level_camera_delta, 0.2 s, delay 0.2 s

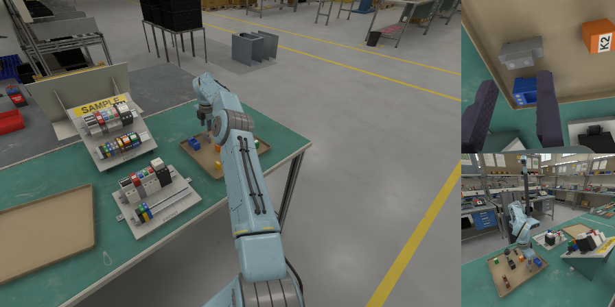R -97 563 817, 0 100 0, 64 0 -77, 39. Base. Camera 653, 0 66 75, 100 0 0

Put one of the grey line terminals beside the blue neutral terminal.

R501516503500500500500 B500500500
